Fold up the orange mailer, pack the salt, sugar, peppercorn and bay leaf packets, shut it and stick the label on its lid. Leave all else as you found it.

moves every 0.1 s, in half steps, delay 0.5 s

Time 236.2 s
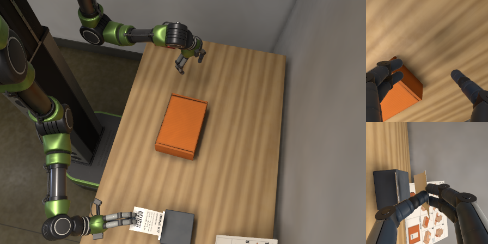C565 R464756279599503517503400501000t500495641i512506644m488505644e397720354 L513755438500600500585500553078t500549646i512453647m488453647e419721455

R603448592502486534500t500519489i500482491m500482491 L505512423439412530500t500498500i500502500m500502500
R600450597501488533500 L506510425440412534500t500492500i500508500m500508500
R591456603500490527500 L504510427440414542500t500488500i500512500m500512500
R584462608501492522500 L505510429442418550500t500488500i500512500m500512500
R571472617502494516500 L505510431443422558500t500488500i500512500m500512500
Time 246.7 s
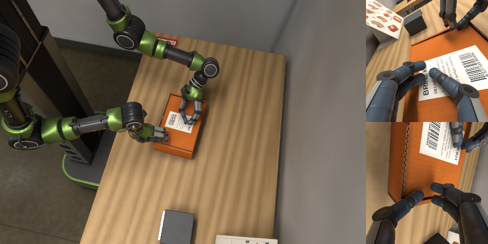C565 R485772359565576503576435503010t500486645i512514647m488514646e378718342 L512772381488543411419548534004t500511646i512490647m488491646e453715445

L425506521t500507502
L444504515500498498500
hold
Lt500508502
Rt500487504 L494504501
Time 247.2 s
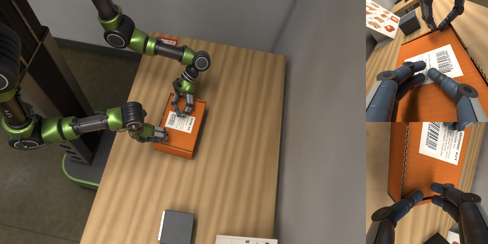C565 R485772359565576503576435504011t500486645i512514647m488514646e378718342 L502773388489543411419549533002t500509645i512490647m488491646e442718449

Lt500507502
hold
Lt500507503
hold
Rt500486503 L497492505499496496500
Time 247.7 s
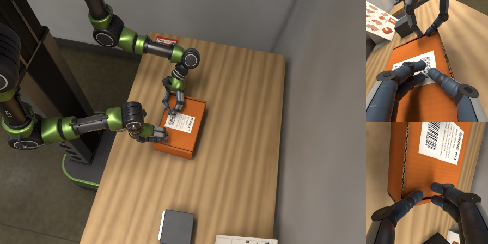C565 R485772359565576503576435504012t500485645i512514647m488514646e378718342 L494773391491543410420550532003t500511645i512490647m488491646e431720452

L496472509498490492500
R498496498 L500450529499478488500t500510502i500498500m500497500
R495472497 L508432556501462487500t500504500
R480444482t500483503i500503500m500503500 L513426583504450489500t500501498i500495500m500494500
R457422463 L516424599506444490500t500498498m500496500
R436408443t500500499i500505500m500506501 L516424607508442490500t500500498i500494500m500494500
R423406431t500508498 L516426609510440492500t500501499
R420404428t500507497i500505500m500506500 L518426609510440492500t500504500i500494500m500494500
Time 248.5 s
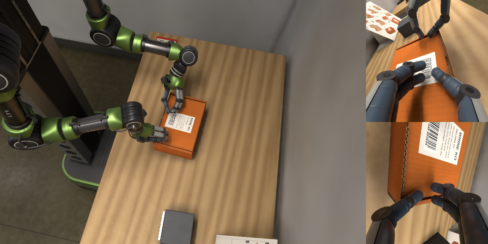C565 R485772359565576503576435504012t500484645i512514647m488514646e378718342 L494770392496543410420553528010t500517648i512490647m488490646e427721453

R420404426t500504498 L521428610509440494500
R433422439 L517440593507450494500
R458450460 L511462559
hold
hold
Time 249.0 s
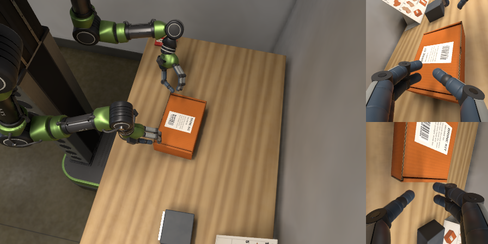C565 R477757351564577504576436504029t500472647i512518647m488518647e369716344 L498755412532547418418558501018t500518645i512483647m488483646e408720453

hold
hold
R498500500
hold
R496500501
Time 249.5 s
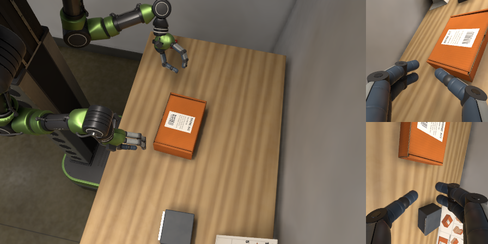C565 R465743340564576504576435504029t500476645i512522647m488522646e361713352 L502744428556549433423561480025t500521646i512479647m488479646e401718448

R496498501
R496498501
hold
hold
hold
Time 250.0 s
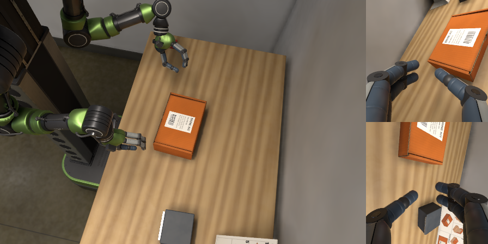C565 R465743340564576503576436504029t500476645i512522647m488523646e361713352 L502744428557549433424561479025t500521646i512479647m488479646e401718448

L516520533523510476500t500505500i500496500m500496500
L529542567545522455500t500504500
L524558597566540448500t500508500i500493500m500493500
L505560612577552458500t500503500i500497500m500497500
L482556621585560475500t500508500i500493500m500493500
L465550627588564489500t500503500i500497500m500497500
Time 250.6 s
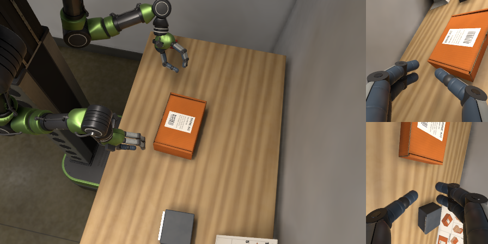C565 R464743340564576503576436504029t500476645i512522647m488523646e360713352 L502744428557549433424561480025t500522646i512479647m488479646e401718448

L455546629587566497500t500508500i500491500m500491500
L452544632586566501500t500503500i500497500m500497500
L450544632583570506500t500508500i500491500m500491500
L450546632579572513500t500503500i500497500m500497500
L450546632574574518500t500509500i500491500m500491500
